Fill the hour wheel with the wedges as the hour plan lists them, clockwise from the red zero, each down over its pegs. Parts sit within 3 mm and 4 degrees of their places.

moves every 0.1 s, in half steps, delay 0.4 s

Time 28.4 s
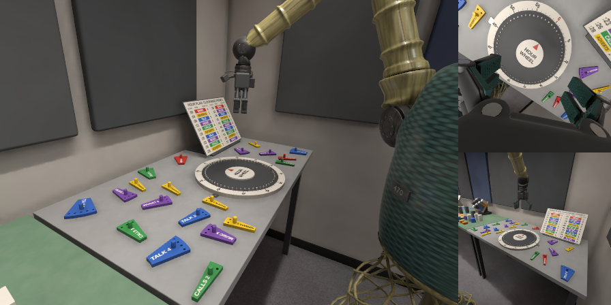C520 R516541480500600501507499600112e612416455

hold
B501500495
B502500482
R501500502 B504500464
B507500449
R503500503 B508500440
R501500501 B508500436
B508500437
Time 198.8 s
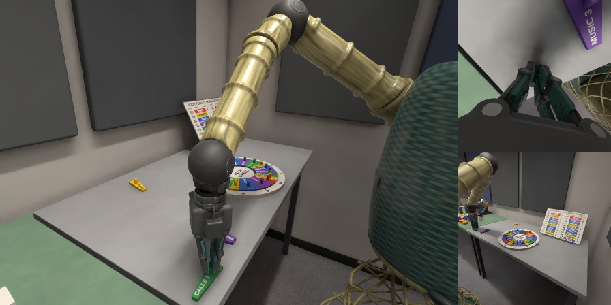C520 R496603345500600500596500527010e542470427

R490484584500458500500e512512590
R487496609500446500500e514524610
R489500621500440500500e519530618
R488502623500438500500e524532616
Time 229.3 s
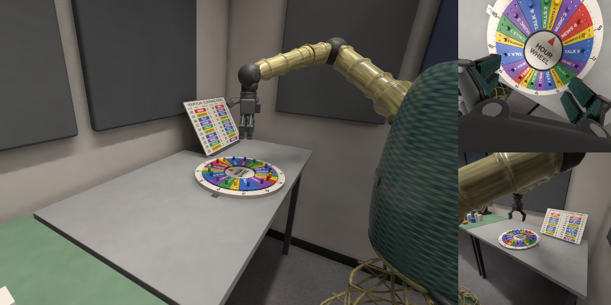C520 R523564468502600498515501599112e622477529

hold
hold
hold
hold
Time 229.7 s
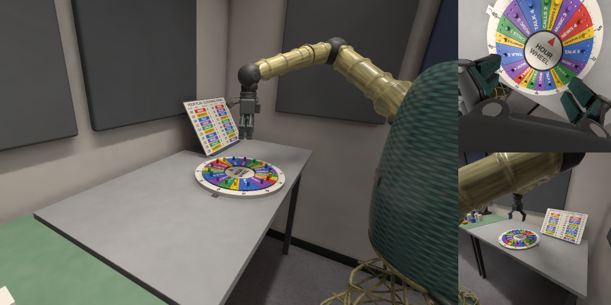C520 R523564468502600498515501599112e622477529

hold
hold
hold
hold
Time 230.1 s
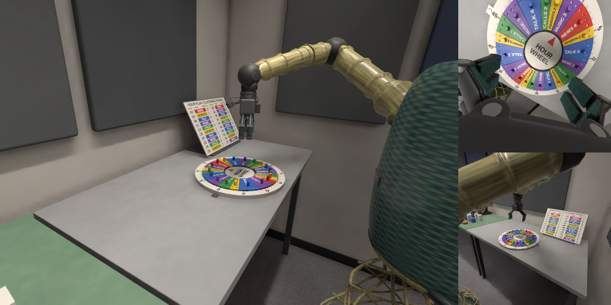C520 R523564468502600498515501599112e622477529

done
